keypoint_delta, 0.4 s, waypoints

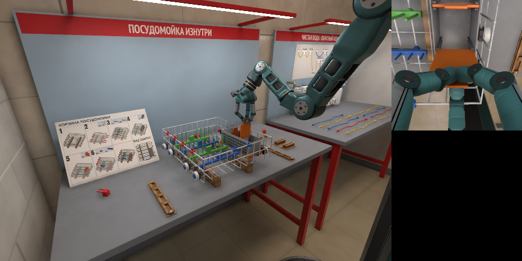R 236 281 894, 3 100 0, 100 -3 3, 0, tips 0 -7 149, 6 3 150, -10 6 151. Base. Camera 505, -1 34 94, 100 4 0

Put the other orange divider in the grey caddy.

R503507501474500499518500500t500519487i474485477m529483477 B500500500
